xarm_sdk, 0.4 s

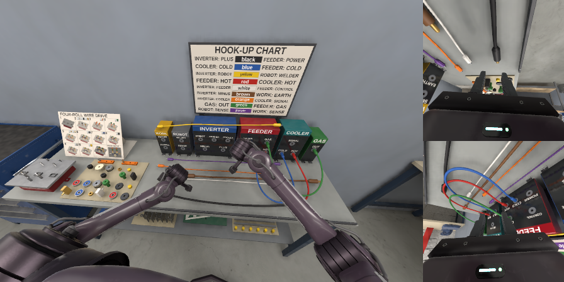R 621 -35 1101, 56 -36 -75, 54 84 0, 36. L 416 381 980, 6 59 -80, -100 4 -4, 36. Base. Camera 136 29 1608, 71 24 -66, 32 -95 0
right.set_servo_cartesian([621.4, -35.3, 1101.4, -179.6, 41.8, 147.6])
right.set_gripper_position(280)
left.set_servo_cartesian([416.3, 380.6, 980.3, -176.8, 36.4, -90.3])
left.set_gripper_position(275)
base.move(0.0, 0.0, 0.0)

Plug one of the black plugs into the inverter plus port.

right.set_servo_cartesian([626.1, -29.4, 1101.3, -179.5, 41.8, 147.2])
left.set_servo_cartesian([420.6, 375.1, 946.3, -179.1, 35.3, -87.1])
